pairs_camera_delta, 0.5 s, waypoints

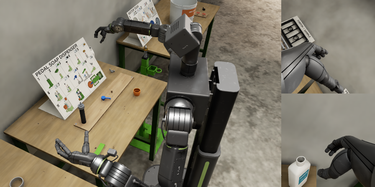R -276 -360 1728, -48 73 49, -60 -68 41, 45, tips 12 10 105, 20 68 105, 5 68 105, -9 34 56, -18 33 49. L -231 150 892, -42 -72 55, 90 -23 38, 81, tips 13 10 103, 18 -89 104, 3 -89 105, -11 -90 102, -24 -88 86. Base. Camera 1934, 3 -74 -67

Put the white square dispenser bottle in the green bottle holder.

R: position x=+2 y=-1 z=-1 rotation rx=+0.0 ry=-0.1 rz=+0.1 grip=+1 thumb thumb_x=+0 thumb_y=-1 thumb_z=+0 index index_x=+1 index_y=+0 index_z=+0 middle middle_x=+0 middle_y=+0 middle_z=+0 ring ring_x=+0 ring_y=+0 ring_z=+0 little little_x=+0 little_y=+0 little_z=-1 | L: position x=+2 y=-1 z=-1 rotation rx=+0.0 ry=-0.1 rz=+0.1 | base forward=+8 left=+0 turn_left=+2.3
